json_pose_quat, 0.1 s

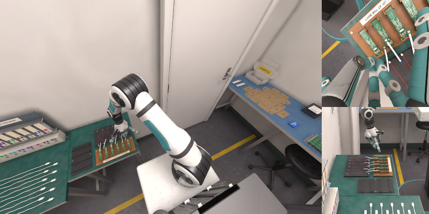R 484 258 900, -22 1 -98, 97 -3 -22, 0, tips 0 -9 147, 102 -33 138, 6 1 149, -6 1 149, -105 -34 136. Base. Camera 13 158 1731, 58 -26 -77, -40 -92 0
{"arm": {"position": [0.484, 0.258, 0.900], "rotation": [0.080, -0.712, -0.694, 0.077], "gripper": 0.000, "thumb": [0.000, -0.009, 0.147], "index": [0.102, -0.033, 0.138], "middle": [0.006, 0.001, 0.149], "ring": [-0.006, 0.001, 0.149], "little": [-0.105, -0.034, 0.136]}, "base": [0.000, 0.000, 0.000]}

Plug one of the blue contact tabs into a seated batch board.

{"arm": {"position": [0.496, 0.259, 0.886], "rotation": [0.050, -0.747, -0.661, 0.042], "gripper": 0.021, "thumb": [0.000, -0.021, 0.146], "index": [0.112, -0.036, 0.130], "middle": [0.013, 0.014, 0.147], "ring": [-0.014, 0.015, 0.147], "little": [-0.112, -0.036, 0.129]}}
